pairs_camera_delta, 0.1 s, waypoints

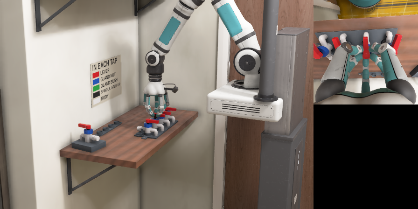R -6 38 2150, 1 97 26, -98 5 -18, 23, tips 0 -21 146, 21 -6 147, 11 14 146, -11 16 146, -15 -5 146. Base. Camera 666, 0 -97 -25

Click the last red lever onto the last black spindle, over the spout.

position x=+0 y=+4 z=+0 rotation rx=+0.0 ry=-0.3 rz=-0.1 grip=-14 thumb thumb_x=+0 thumb_y=+6 thumb_z=-2 index index_x=-9 index_y=+0 index_z=-4 middle middle_x=-7 middle_y=-5 middle_z=-4 ring ring_x=+6 ring_y=-7 ring_z=-5 little little_x=+8 little_y=+3 little_z=-5 | base forward=+0 left=+0 turn_left=+0.0
